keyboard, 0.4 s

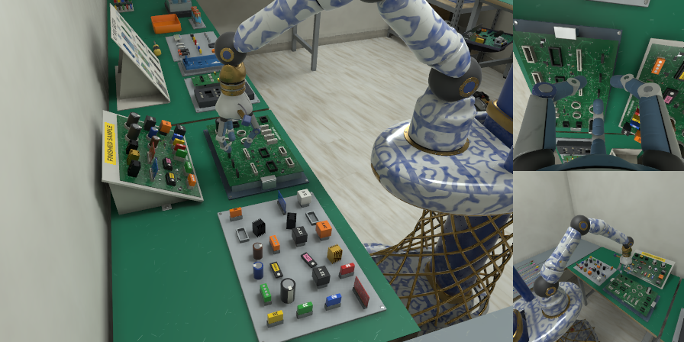R -66 580 862, -1 100 0, -99 -1 14, 42, tips 0 -29 146, 25 14 147, -25 14 147. Base. Camera 697, -1 62 79, 100 2 0

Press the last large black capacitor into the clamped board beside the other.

> d28 s93 e5
